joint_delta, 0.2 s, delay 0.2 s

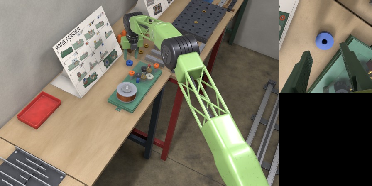R joints 9 70 45 0 65 6, 1147 -166 56, 0 0 -100, -25 -97 0, 50. Torso joints 717. Base. Camera -82 691 1352, 55 -42 -72, -53 -84 9

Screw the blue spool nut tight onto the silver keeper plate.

R500518482500500490500 B500500500
